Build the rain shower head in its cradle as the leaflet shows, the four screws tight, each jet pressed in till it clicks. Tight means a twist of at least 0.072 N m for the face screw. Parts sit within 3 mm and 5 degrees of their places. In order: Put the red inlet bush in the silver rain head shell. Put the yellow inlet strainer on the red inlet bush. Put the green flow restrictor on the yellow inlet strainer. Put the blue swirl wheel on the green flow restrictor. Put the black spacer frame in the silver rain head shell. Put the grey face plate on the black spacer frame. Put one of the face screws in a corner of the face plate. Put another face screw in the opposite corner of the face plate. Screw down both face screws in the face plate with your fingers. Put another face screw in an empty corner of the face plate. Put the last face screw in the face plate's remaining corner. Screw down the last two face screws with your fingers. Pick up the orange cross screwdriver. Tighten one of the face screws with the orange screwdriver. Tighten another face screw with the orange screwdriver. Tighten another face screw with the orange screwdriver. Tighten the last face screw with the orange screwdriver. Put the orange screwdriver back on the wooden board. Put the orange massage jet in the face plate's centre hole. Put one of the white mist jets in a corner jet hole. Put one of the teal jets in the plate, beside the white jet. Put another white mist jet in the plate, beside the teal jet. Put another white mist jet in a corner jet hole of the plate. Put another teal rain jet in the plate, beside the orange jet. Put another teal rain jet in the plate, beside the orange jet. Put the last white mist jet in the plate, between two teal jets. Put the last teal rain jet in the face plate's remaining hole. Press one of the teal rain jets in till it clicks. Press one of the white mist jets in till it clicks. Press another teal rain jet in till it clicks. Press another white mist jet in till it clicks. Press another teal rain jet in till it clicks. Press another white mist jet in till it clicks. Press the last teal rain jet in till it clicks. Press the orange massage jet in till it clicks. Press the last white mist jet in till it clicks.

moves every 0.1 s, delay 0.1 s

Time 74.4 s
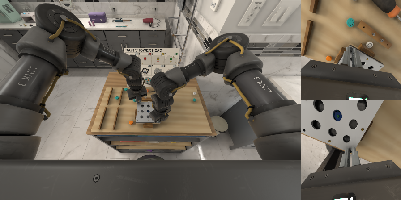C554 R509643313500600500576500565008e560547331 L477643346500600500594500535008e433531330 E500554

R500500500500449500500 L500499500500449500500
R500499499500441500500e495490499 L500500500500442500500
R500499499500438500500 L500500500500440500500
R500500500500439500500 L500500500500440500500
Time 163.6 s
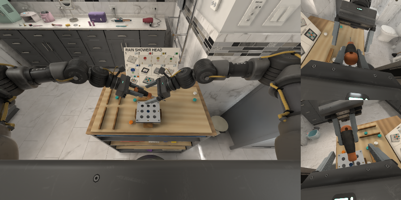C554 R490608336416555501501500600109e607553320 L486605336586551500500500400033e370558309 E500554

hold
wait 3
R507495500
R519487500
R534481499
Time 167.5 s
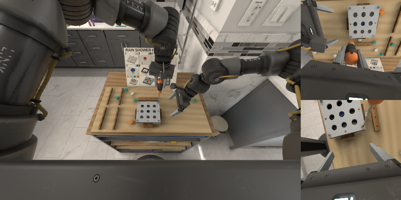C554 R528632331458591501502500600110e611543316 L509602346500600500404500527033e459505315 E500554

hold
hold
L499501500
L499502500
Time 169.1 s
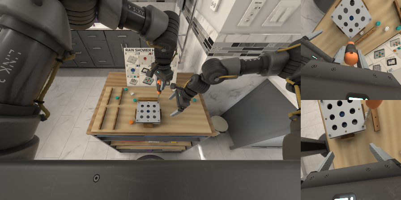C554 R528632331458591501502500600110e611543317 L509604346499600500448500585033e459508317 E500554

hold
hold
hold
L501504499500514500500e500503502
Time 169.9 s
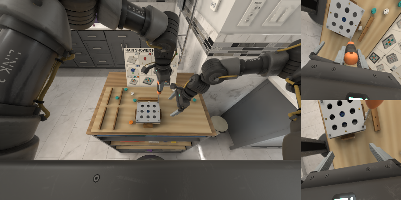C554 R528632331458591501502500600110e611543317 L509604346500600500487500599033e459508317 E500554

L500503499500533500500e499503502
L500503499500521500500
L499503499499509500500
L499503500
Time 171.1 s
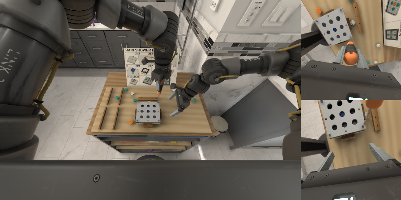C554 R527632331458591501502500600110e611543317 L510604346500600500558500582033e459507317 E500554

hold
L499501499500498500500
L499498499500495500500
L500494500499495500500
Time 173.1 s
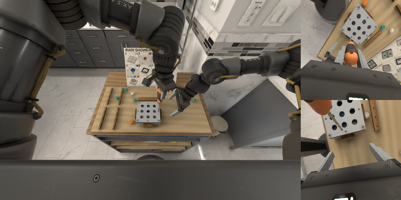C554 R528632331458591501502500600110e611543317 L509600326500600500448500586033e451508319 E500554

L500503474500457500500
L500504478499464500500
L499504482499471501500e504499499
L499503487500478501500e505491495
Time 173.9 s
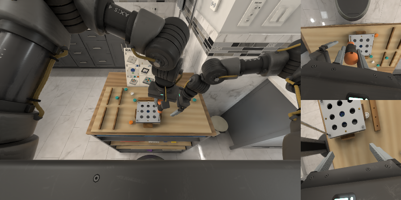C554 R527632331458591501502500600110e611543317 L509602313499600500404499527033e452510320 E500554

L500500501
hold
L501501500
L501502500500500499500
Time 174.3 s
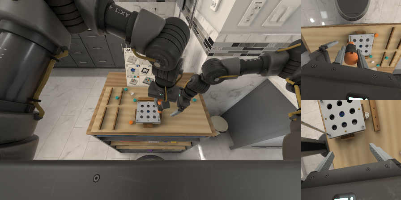C554 R527632331458591501502500600110e611543317 L509602313499600500404499527033e452510320 E500554

L501504500
L500504500
L500505500
L500506500
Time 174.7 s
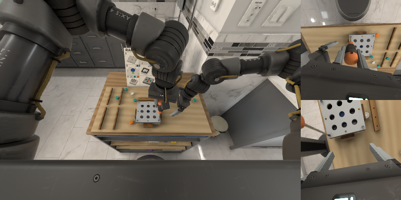C554 R528632331458591501502500600110e611543317 L509604313500600500404500527033e452511320 E500554

L501505500500504500500
L501505500500513499500
L501505501500525499500
L501505501500536499500
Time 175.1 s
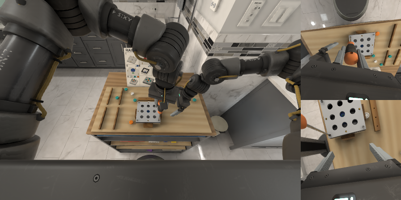C554 R528632331458591501502500600110e611543317 L509604313499600500408500538033e453512321 E500554

L501505501500543499500e503494496
L501504501500545499500
L501504500500536499500
L501504500500519499500
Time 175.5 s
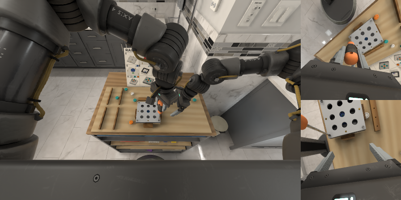C554 R528632331458591501502500600110e611543317 L509604314500600500444500583033e453509319 E500554

hold
L501504501500501499500
hold
L501504500500502499500
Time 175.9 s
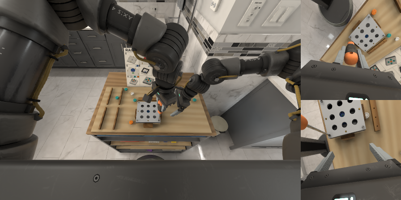C554 R528632331458591501502500600110e611543317 L509604314500600500452500588033e453508319 E500554

L501504500501514499500
L501504500500527499500
L501504501500534499500
L501504501500535500500
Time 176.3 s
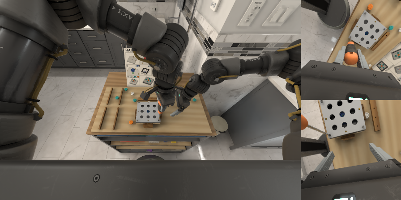C554 R528632331458591501502500600110e611543317 L509604314500600500474500597033e454507318 E500554

L501504501500536500500
L501504500500533499500
L501504500500522499500
hold
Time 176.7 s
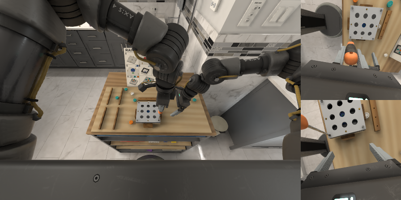C554 R528632331458591501502500600110e611543317 L509604314500600500521500598033e454506317 E500554

hold
hold
L501504500500516499500e502497497
L501504500500531499500
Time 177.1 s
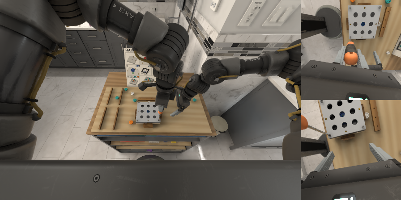C554 R528632331458591501502500600110e611543317 L510604314500600500526500597033e455505317 E500554

L501504500501538499500
L501504500501537499500
L501504501500524499500
hold
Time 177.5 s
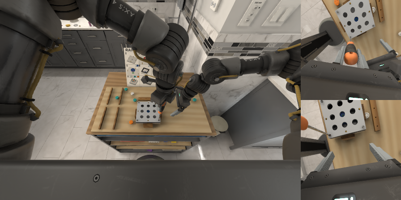C554 R528632331458591501502500600110e611543317 L510604314500600500568500573033e456502315 E500554

L501504501500503500500
hold
hold
L500502500501498499500
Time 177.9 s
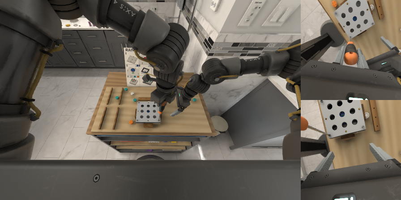C554 R528632331458591501502500600110e611543317 L510604314499600499571501571033e456502314 E500554

L500499500501495499500
L500495501500495499500
L501491501
hold
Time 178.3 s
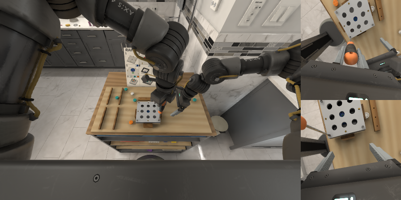C554 R528632331458591501502500600110e611543316 L510603314500600500567500574033e455502314 E500554

L500497499
hold
hold
hold
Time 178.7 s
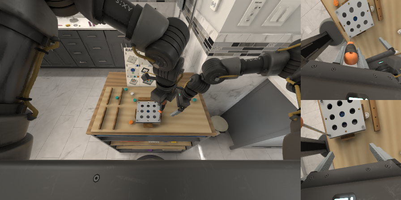C554 R527632331458591501502500600110e611543317 L510602314500600500567500574033e455501314 E500554

L496499499500494500500
L493498499500488500500
L488497499500479500500
L483496500500472500500
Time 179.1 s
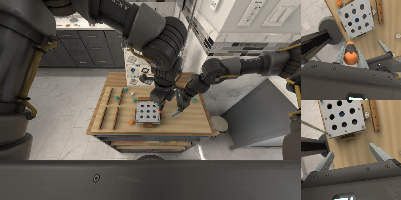C554 R527632331458591501502500600110e611543317 L508601313500600500558500581033e453501314 E500554

L478496500500463500500
L474496500500456501500e476498504
L471498500500451501500e474499504
L471499499500449500500e472501504
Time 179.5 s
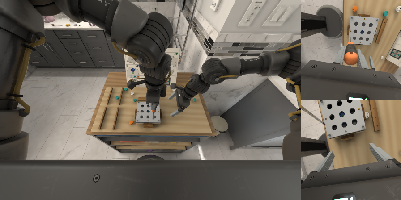C554 R528632331458591501502500600110e611543316 L499600313500600500507500600033e445501316 E500554

L470500499500448500500
L470500500500448500500
L471501500500450500500
L474503500500454501500e475502502
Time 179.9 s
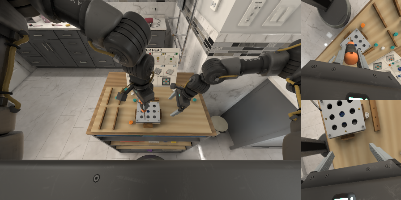C554 R528632331458591501502500600110e611543317 L487600313501600500438500578033e432502318 E500554

L478503499500460501500e482501500
L482503499500468500500e484502500
L487503499500477500500e487503500
L492502500500485500500e492502500
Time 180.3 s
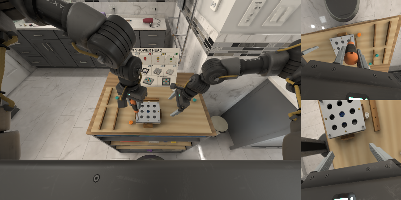C554 R527632331458591501502500600110e611543317 L478602313500600500407500536033e424503319 E500554

L496501500500492500500
hold
hold
hold
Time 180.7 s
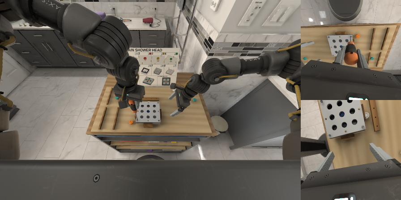C554 R528632331458591501502500600110e611543317 L476602313500600500404500526033e421504318 E500554

L500501499
L499502499499501501500
L499504499
L500504500500500500500
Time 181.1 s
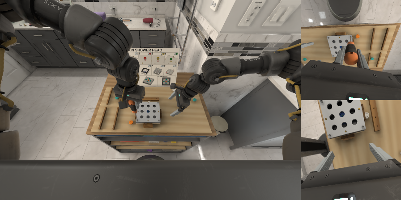C554 R528632331458591501502500600110e611543317 L476602313500600500404500527033e422504319 E500554

L500505500
L500506500500501500500
L500504500500509500500
L501504500499519500500
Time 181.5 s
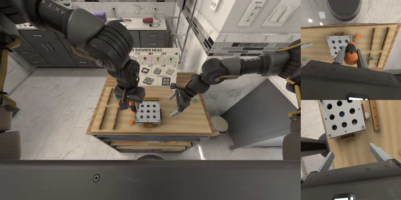C554 R528632331458591501502500600110e611543317 L476604313499600500404499529033e422505320 E500554

L500504500499530500500
L500504500499539499500e501501500
L500504500499544499500
L500504500499543499500
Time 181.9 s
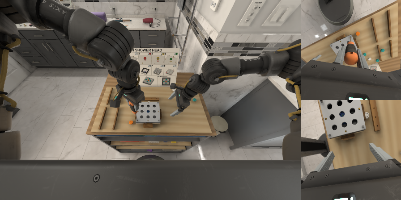C554 R527632331458591501502500600110e611543317 L476604313499600500426499567033e423505320 E500554

L501504500499529500500
hold
hold
hold
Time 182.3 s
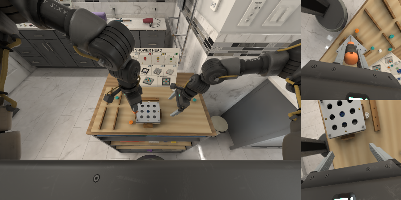C554 R527632331458591501502500600110e611543317 L477604314499600500452500588033e423505320 E500554

hold
L500504499500514499500
L500504500499528499500
L500504500499536499500e501501500
L501504500499536500500
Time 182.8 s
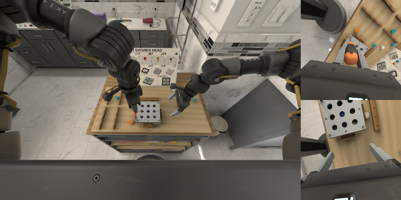C554 R528632331458591501502500600110e611543317 L477604314499600500469499595033e423505320 E500554

L501504499500536500500
L501503499500533500500
L500503500499522499500
hold
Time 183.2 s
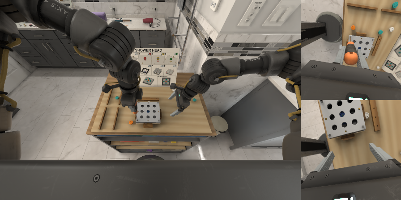C554 R527632331458591501502500600110e611543317 L477604314499600501517500599033e424504319 E500554

hold
hold
hold
L501503499500514500500
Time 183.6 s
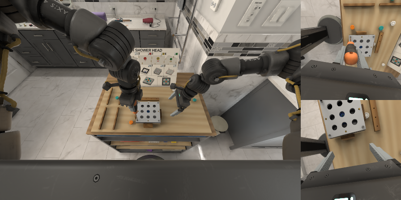C554 R528632331458591501502500600110e611543317 L477604314500600500525500597033e423505319 E500554

L501503499500528500500
L501503499499535499500e501500500
L500503500499536499500
L501503499499537499500
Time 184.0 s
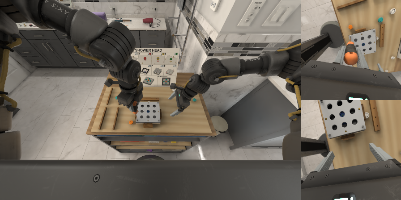C554 R527632331458591501502500600110e611543317 L477604314499600500552500585033e424504319 E500554

L501503499500534500500
L501503499500523500500
hold
L500503500499503499500
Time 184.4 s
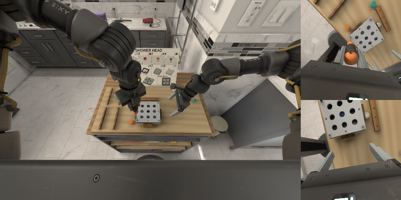C554 R528632331458591501502500600110e611543317 L477604313499600500583501556033e424504319 E500554

hold
hold
L500501499500498500500
L501498499500494500500
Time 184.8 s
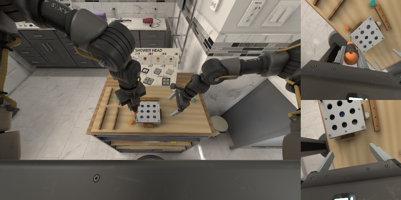C554 R528632331458591501502500600110e611543317 L477604313500600500583500555033e424504319 E500554

L501494500500494500500
L500491500
L499493500
hold
